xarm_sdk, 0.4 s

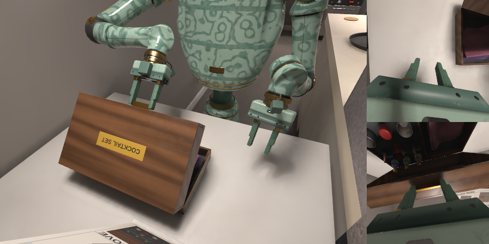R 459 -142 236, 74 -2 -68, 4 100 0, 60. L 416 207 137, 42 -12 -90, -27 -96 0, 40. Base. Camera 876 184 584, -70 -32 -64, -38 92 -5
right.set_servo_cartesian([458.5, -142.1, 235.8, 179.6, 47.5, 177.6])
right.set_gripper_position(462)
left.set_servo_cartesian([416.1, 206.6, 137.1, 179.8, -25.6, -15.7])
left.set_gripper_position(312)
base.move(0.0, 0.0, 0.0)

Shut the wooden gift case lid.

right.set_servo_cartesian([437.5, -143.1, 212.2, 178.4, 52.7, 176.7])
right.set_gripper_position(415)
left.set_servo_cartesian([416.5, 205.8, 137.1, 179.9, -25.6, -15.7])
